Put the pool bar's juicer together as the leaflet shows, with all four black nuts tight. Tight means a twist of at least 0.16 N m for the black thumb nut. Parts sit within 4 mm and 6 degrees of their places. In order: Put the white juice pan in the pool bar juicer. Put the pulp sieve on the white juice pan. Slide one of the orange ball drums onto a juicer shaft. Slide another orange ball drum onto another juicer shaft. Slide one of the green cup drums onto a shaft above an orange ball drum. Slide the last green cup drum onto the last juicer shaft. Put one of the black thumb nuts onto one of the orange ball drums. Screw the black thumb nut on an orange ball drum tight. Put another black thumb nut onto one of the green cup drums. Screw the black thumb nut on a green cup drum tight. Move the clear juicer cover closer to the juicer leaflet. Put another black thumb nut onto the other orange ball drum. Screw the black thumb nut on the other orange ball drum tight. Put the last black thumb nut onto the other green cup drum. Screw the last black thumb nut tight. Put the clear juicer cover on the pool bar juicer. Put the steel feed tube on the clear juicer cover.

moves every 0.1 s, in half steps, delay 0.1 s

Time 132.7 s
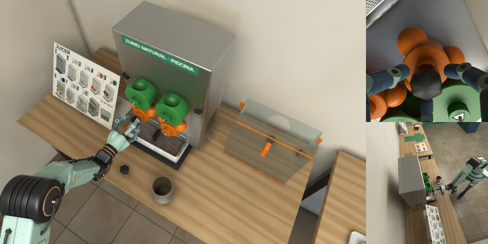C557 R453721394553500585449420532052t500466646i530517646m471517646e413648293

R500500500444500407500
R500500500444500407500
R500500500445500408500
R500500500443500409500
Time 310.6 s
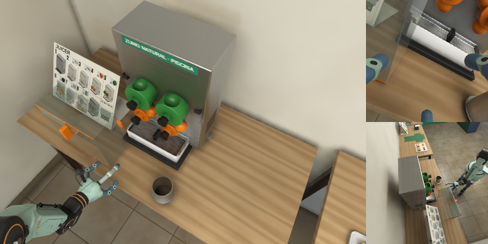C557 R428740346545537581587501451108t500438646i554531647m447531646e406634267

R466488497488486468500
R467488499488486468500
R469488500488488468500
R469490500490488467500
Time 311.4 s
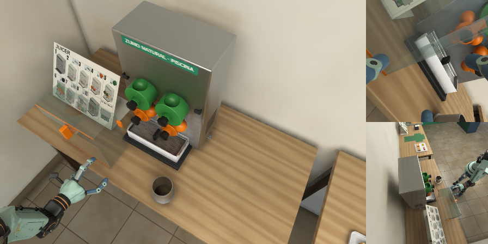C557 R413734345546528584581447473108t500438646i554531647m447531646e396634266

R471492503490492467500
R471490503490492467500
R471490503489492465500
R471490503489494465500
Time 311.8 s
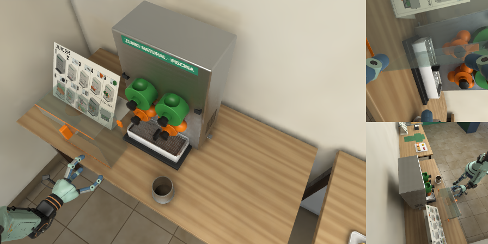C557 R408732346547524585568429482108t500438646i554531647m447531646e393635267

R469490503490494467500
R463486505490494467500
R455478509493492467500
R439464518497492469500
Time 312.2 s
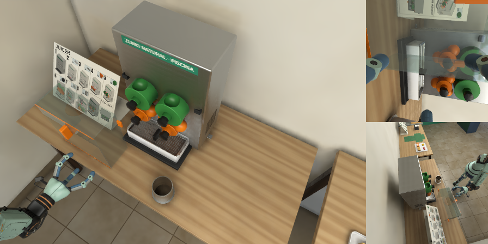C557 R401729346549518586547412492108t500438646i554531647m447531646e388637267

R427452528501492470500
R433454533500496469500
R443458538499502464500
R448462541499506464500
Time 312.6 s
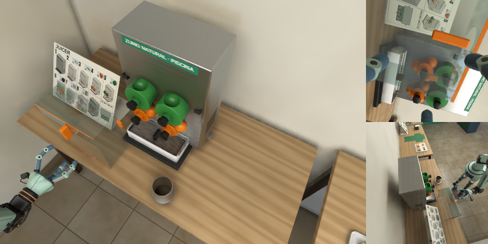C557 R386720352548508587524403496108t500438646i554531647m447531646e382638265

R458466546498506467500
R484476555499504477500
R512488561500502487500
R518494540500500494500
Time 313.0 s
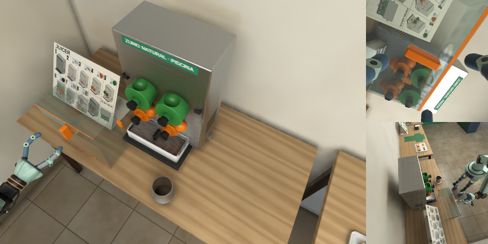C557 R378713362553498585501400497108t500438646i554531647m447531646e377644268

R509498514
hold
hold
R510502518
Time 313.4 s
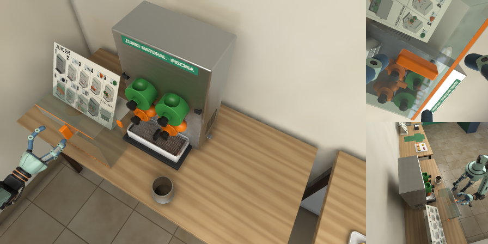C557 R380712367553497585499400497108t500438646i554531647m447531646e378645270

R520504533498500501500
R522504532
R518502527
R515502524
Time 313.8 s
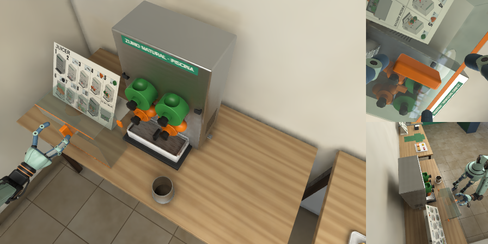C557 R384713373553498585499400498108t500438646i554531647m447531646e381648272

R514500522
R509500514
hold
hold
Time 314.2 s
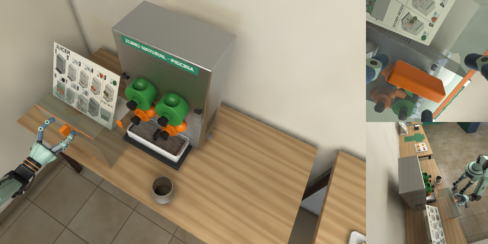C557 R387713377553498585499400498108t500438646i554531647m447531646e382649273

R500498500
hold
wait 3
Rt500508500i496498500m505497500
hold
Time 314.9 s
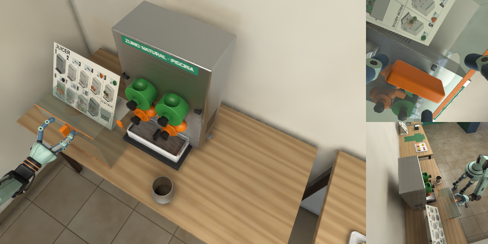C557 R387712377553498585499400498108t500438646i554531647m447531646e382649273

Ri495498500
Rt500501500i495497500m505497500
Rt500495500m505497500
Ri496497500m505497500
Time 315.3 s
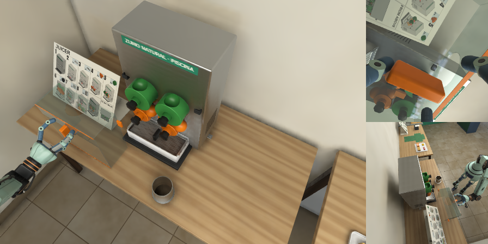C557 R387713377553498585499400498096t500444646i549528647m452528646e382649273

Ri496497500m505497500
Ri496497500m505498500
Ri495498500m505498500
Ri495498500m504498500
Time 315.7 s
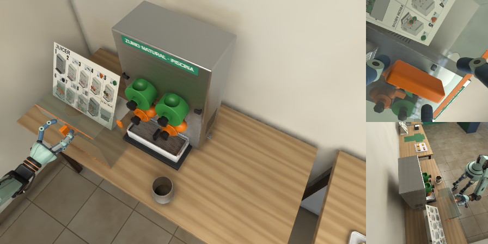C557 R387712377553498585499400498089t500440646i544525646m458524646e382649273

Ri495498500m504497500
Ri496497500m504497500
Ri496497500m504497500
Ri496497500m504498500
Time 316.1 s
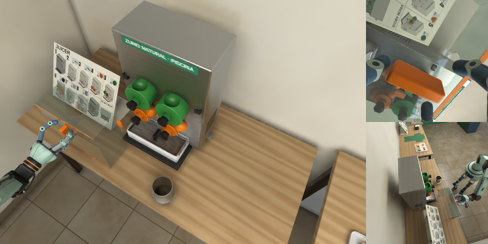C557 R387712377553498585499400498083t500440646i539523647m462522646e382649273

Ri496498500m504498500
Ri496498500m504498500
Ri496498500m504498500
Ri496498500m504498500
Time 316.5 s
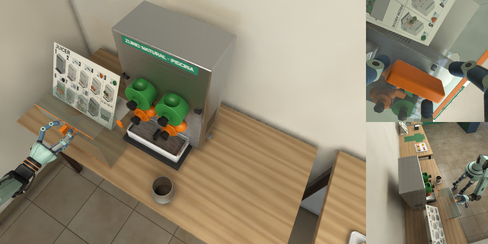C557 R387712377553498585499400498076t500440646i535520647m467519647e382649273

Ri496498500m504498500
Ri496498500m504497500
Ri496497500m504497500
Ri496497500m504498500
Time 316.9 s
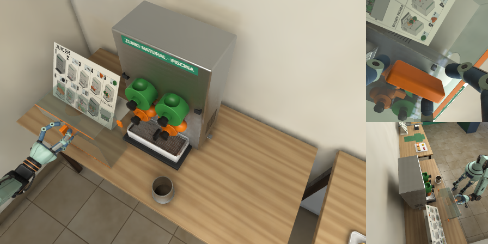C557 R387712377553498585499400498070t500440646i530517647m471517646e382649273

Ri496497500m504498500
Ri496498500m504498500
Ri496498500m504498500
Ri496498500m504498500
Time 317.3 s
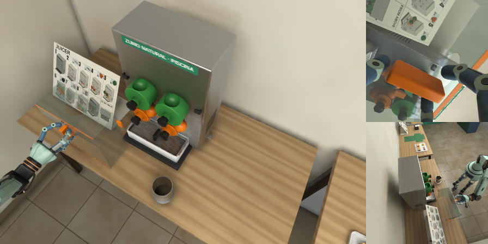C557 R387712377553498585499400498062t500440646i525514647m476514646e382649273

Ri496498500m504498500
Ri496498500m504498500
Ri496498500m504497500
Ri496498500m504497500
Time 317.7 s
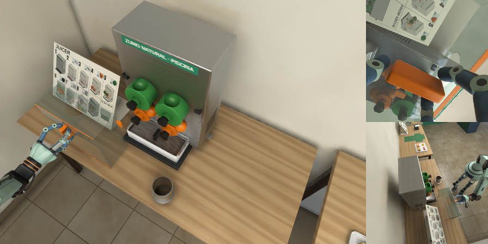C557 R387712377553498585499400498055t500440646i520512647m481511647e382649273

Ri496498500m504497500
Ri496497500m504498500
Ri496497500m502499500
R498500501i495497500m500500499
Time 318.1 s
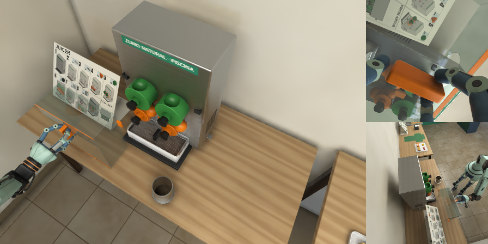C557 R387712377553498585499400498049t500440646i517510647m484509647e382649273

Rt500507500i496498498m504498498
Rt500517500i487493492m515492492
R500500500t500527497i476487483m527485483
Rt500531494i469483475m534481474
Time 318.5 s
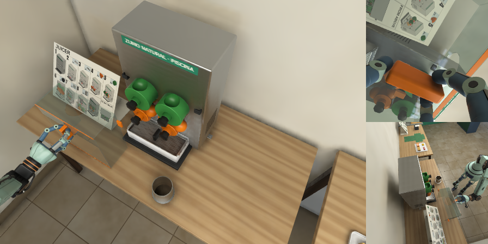C557 R386712377553498585499400497043t500445646i514507646m484508646e382649273

hold
hold
Rm532483475
hold
R499498498
hold
R499498498
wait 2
R499484498i470485477m533484475
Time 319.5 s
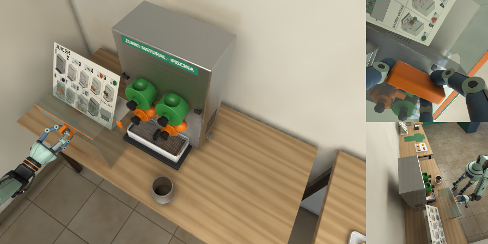C557 R386713377553498585500400498039t500448646i513506645m486507646e382649273

R499468498
R499460498
R502462499
R502474499i469487477m532485476
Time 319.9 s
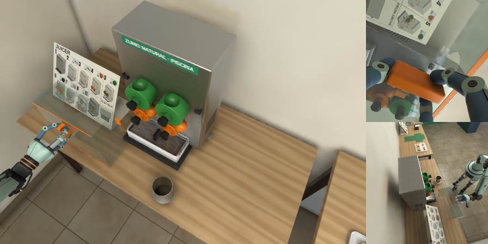C557 R386708377553499585500400498039t500447646i514505645m486506646e383645271

R500490500504500499500
R500496500
R500496500503500497500
R502496499
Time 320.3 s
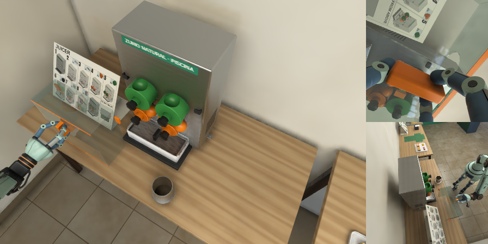C557 R386705377553498585500400498039t500447646i513506645m486506646e383644270

hold
hold
hold
R502498499
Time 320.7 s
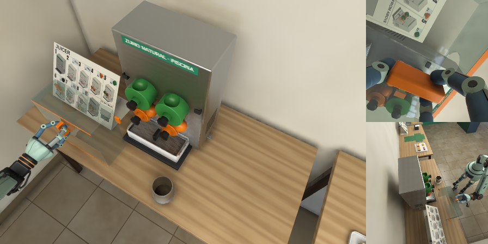C557 R386705377553498585500400498039t500447646i513506645m486507646e383644270

hold
Ri469488477m533486475
hold
hold
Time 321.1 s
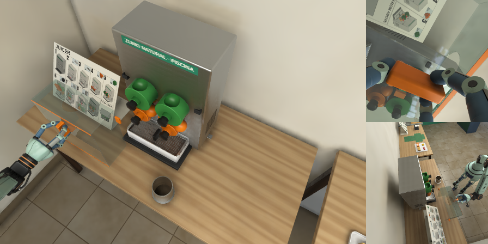C557 R387705377553498585500400498039t500447646i513506645m486507646e383644270

R527472485
R555448472
R574442464504500499500
R580454461
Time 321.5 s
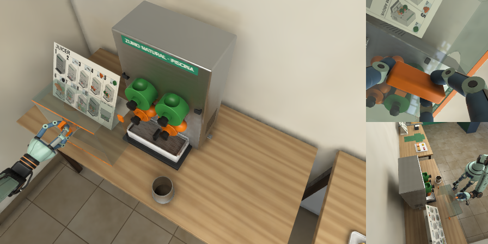C557 R392700374552498585500400498039t500447646i513506645m486507646e387638267

R581458463
R583456461
R581456460
R579458460
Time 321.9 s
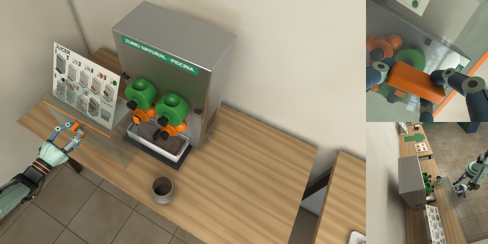C557 R410690366552497585500400497039t500447646i513506645m486507646e397626259

R580460461504502499500i468488477
R580464458506502498500
R581470453
R579478448
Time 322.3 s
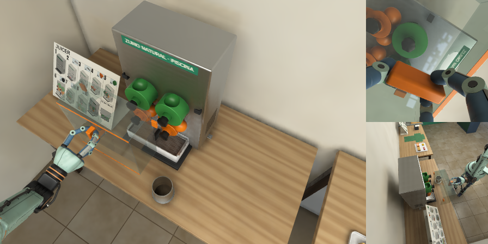C557 R428682357552496585499400495039t500448646i513506645m486507646e406618249

R574488458504500499500
R566498473
R539500488
hold
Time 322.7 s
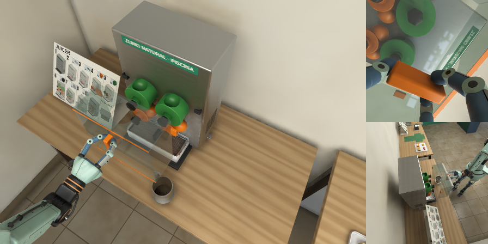C557 R444680348552495585499400494039t500448646i513506646m486507646e412614242

hold
hold
R515492521503500497500t500527495i467489476
R532490544502500496500
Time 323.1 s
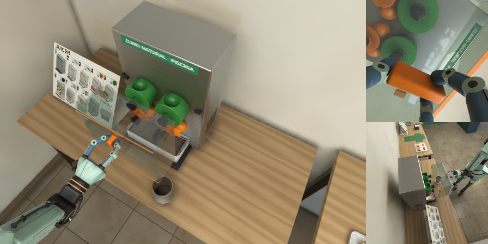C557 R446680348552495585499400494039t500448646i513506645m486507646e412613242

R539490559
R539492561
R540492563
R538494560
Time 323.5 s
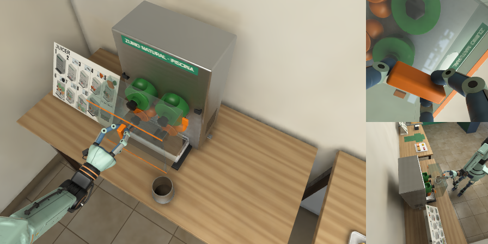C557 R454678360552494585498400494039t500448646i513507645m486507646e415617248

R530496548502498499500
R517496530
R508494512502500499500
Rm534486474
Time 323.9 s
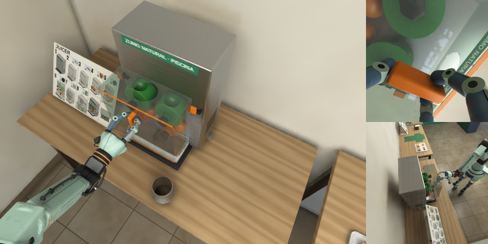C557 R460678371552495585498400495039t500448646i513507645m486507646e418622254

hold
hold
R508500509502496499500
R514502517502494499500
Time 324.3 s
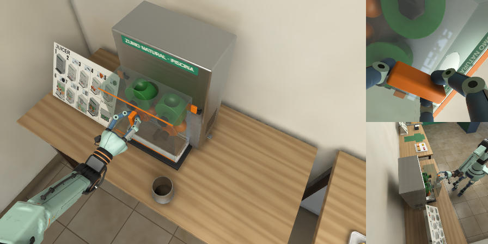C557 R460678371552495585498400495039t500448646i513507645m486507646e418622254

R513500515502496499500
R508496509
R507494502
R506496498
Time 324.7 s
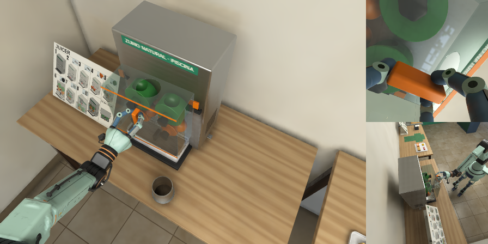C557 R463679374549495587498400495039t500448646i513507645m486507646e420623255

R501496502503502500500
R498496507502504499500
R499496511502504499500
R501498510t500526496i466489476
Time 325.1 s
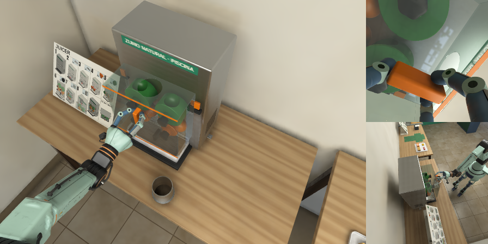C557 R464678375551495586499400496039t500448646i513507645m486507646e420624256

R500498506
hold
hold
R502496499
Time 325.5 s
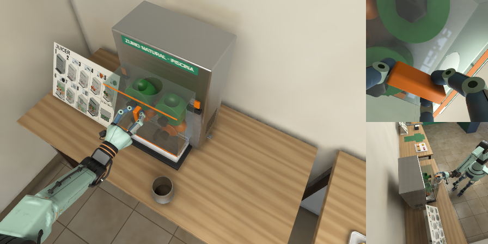C557 R464679377551496586499400496039t500448646i513507646m486507646e420625257

hold
hold
R502498506503502497500
R505498509
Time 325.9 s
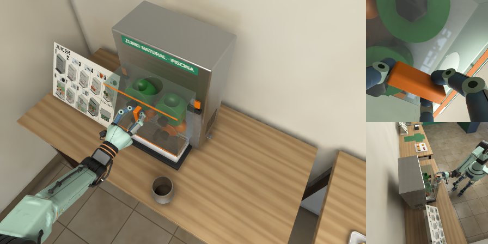C557 R464679377551496586499400496039t500448646i513507646m486507646e420625257

R505502509
R504506505
R503510503
R503514503t500525496i467490477m535486474
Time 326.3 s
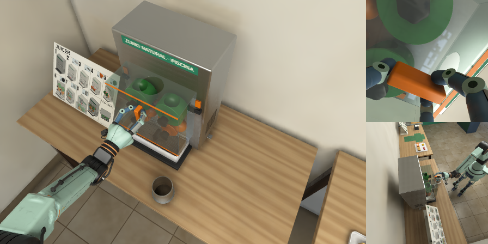C557 R465680378552495585498400495039t500448646i513507646m486507646e420626259

R503516503
R503514503
R503514503
R503512503
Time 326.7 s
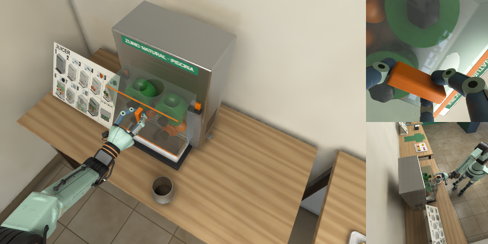C557 R465683378552495585498400495039t500448646i513507646m486508646e420628260

hold
hold
R501502504
hold
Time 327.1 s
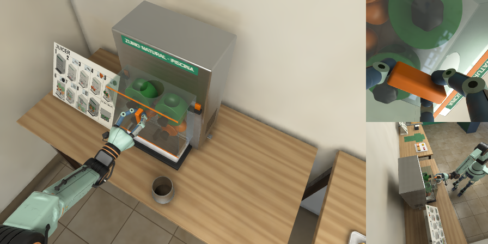C557 R465684378552495585498400495039t500448646i513507646m486508646e420628261

R501504502498500501500t500518498i476489485m527488482
R501502502t500506500i490497496m510496495
R500500500t500499500i501500500m500501500
R500502500502500499500t500497500i503502500m498502500
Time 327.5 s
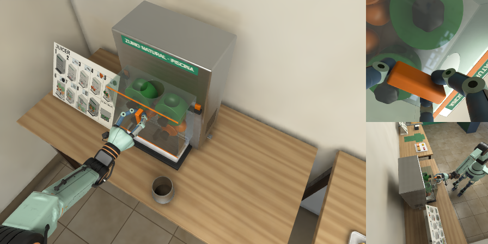C557 R464684378552496585499400496042t500446646i514507646m485508647e420628261

Rt500496500i504503500m497503500
Rt500485500i526516500m475516499
Rt500480500i537523499m460524497
Ri530518500m469518499
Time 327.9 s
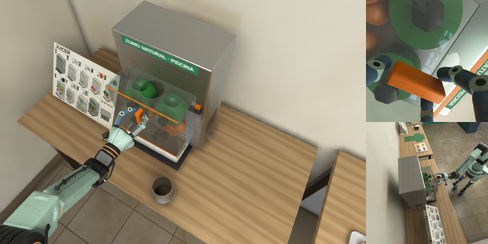C557 R465684378552495585499400495068t500437646i527515647m472516647e420628261

Rt500491500m484509499
Rt500496500i505503500m497502501
hold
R499500498
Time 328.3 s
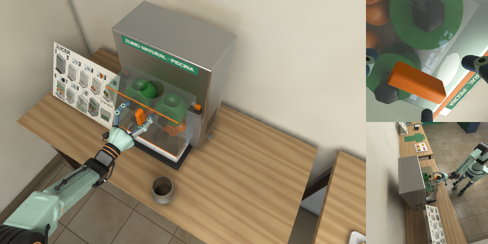C557 R464685378552495585499400495113t500423646i550529647m449530647e420628261

R497500497
R496500493t500503500
R494500490t500506501
R495500491t500509501
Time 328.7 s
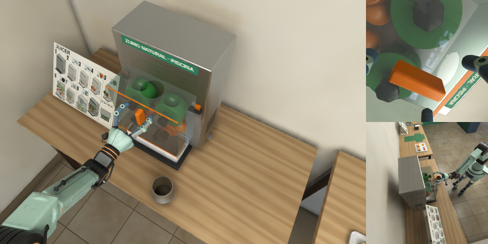C557 R464685377552495585499400495112t500425646i550529647m449529647e420628261

Rt500510500
Rt500510500
Rt500509500
Rt500507500
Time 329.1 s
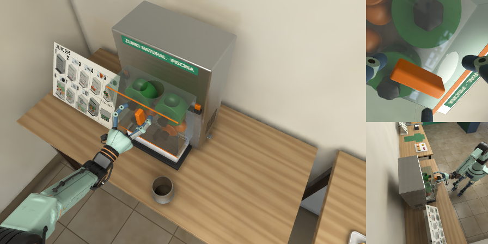C557 R463685376552495585499400495104t500437647i550529647m449529647e420627260

hold
R496498495t500498500i503502500m497502500
R483486470498498504500
R470474446494494508500
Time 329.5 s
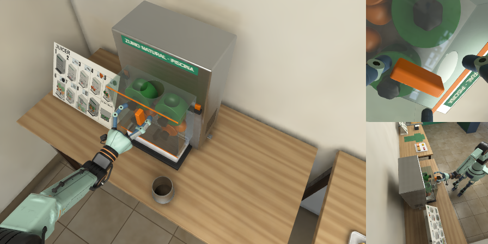C557 R462684374552496586500400496105t500440647i552530647m447531647e419625258

R484482448485492513500
R509504461475492516500
R525526468470492517500
R526538465467494517500
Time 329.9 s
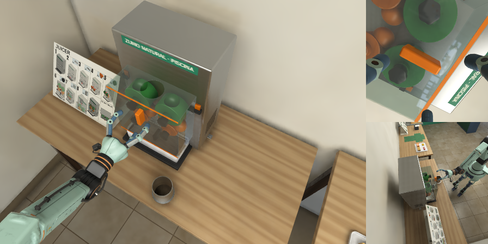C557 R461683365546512588509401509107t500439647i553531647m447531647e418617248

R526544462467496517500
R527546461466498518500
R529544463467498517500
R528546465467498517500
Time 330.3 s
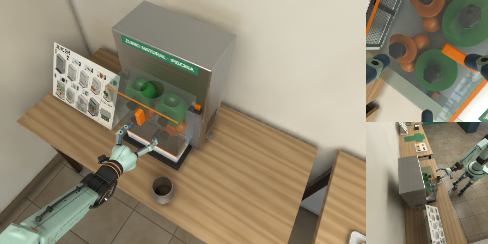C557 R467694357540539583521408533107t500439647i553531647m447531647e420614241

R530546464466500518500
R529546463465502517500
R527544464466502516500
R528546465467502517500
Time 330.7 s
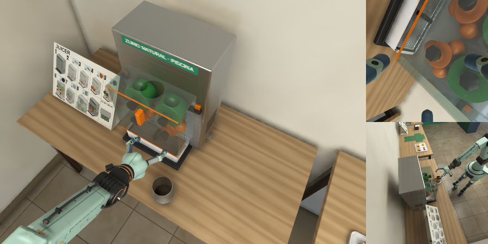C557 R473706348532566568533425557107t500439647i553531647m447531647e423614240

R530546464467502517500
R530544464466504516500
R528544465468504514500
R528544468468504514500
